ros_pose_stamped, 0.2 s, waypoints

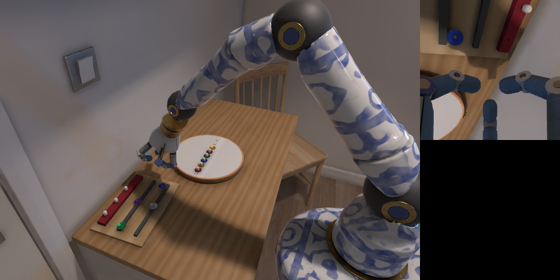R 654 -28 90, 45 -2 -89, 89 -7 45, 26, tips 0 -21 133, 18 11 132, -18 11 132. Base. Camera 204 462 626, 38 -72 -58, -88 -48 3
pose: {position: {x: 0.6543, y: -0.0281, z: 0.0900}, orientation: {x: 0.713, y: 0.661, z: 0.162, w: 0.166}}
gripper: {position: 0.0257}
thumb: {thumb_x: 0.0000, thumb_y: -0.0211, thumb_z: 0.1327}
index: {index_x: 0.0177, index_y: 0.0106, index_z: 0.1323}
middle: {middle_x: -0.0180, middle_y: 0.0105, middle_z: 0.1322}
base: {forward: 0.0000, left: 0.0000, turn_left: 0.000}

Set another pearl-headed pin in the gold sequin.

pose: {position: {x: 0.6699, y: 0.0135, z: 0.0851}, orientation: {x: 0.702, y: 0.691, z: 0.124, w: 0.115}}
gripper: {position: 0.0261}
thumb: {thumb_x: 0.0000, thumb_y: -0.0212, thumb_z: 0.1329}
index: {index_x: 0.0180, index_y: 0.0107, index_z: 0.1325}
middle: {middle_x: -0.0182, middle_y: 0.0107, middle_z: 0.1324}
base: {forward: 0.0000, left: 0.0002, turn_left: 0.000}
